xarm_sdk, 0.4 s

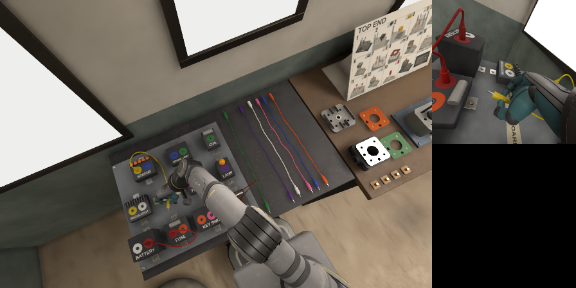R 477 291 43, -33 17 -93, 46 89 0, 2, tips 15 28 90, 16 48 92, 6 36 55. Base. Camera 282 130 901, 35 -11 -93, -45 -89 -6
arm.set_servo_cartesian([476.6, 290.6, 42.8, 179.9, -22.1, 152.6])
arm.set_gripper_position(18)
arm.move_thumb(15.0, 27.8, 90.3)
arm.move_index(15.8, 47.9, 91.9)
arm.move_middle(5.8, 36.3, 54.6)
base.move(0.0, 0.0, 0.0)

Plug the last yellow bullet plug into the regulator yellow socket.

arm.set_servo_cartesian([455.2, 286.1, 81.8, 173.5, -10.4, 161.2])
arm.set_gripper_position(0)
arm.move_thumb(15.5, 31.7, 88.9)
arm.move_index(16.3, 44.3, 90.2)
arm.move_middle(5.8, 36.8, 54.0)
base.move(0.0, -0.1, 0.0)
